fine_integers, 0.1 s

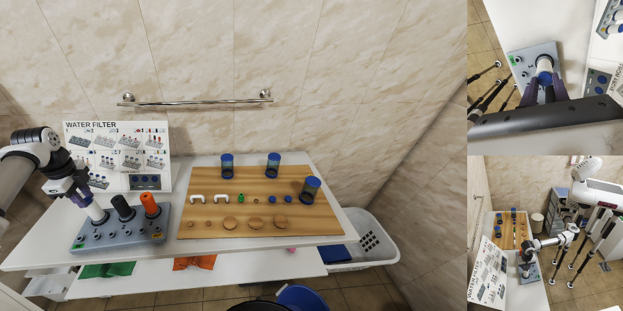R 421 594 960, 0 0 -100, 88 47 0, 29. Base. Head 20 39. Camera 250 29 1428, 73 27 -63, 34 -94 0
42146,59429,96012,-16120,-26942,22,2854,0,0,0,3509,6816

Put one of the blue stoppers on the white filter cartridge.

42199,59440,95908,-16140,-26973,23,4355,-17,11,1,3507,6817
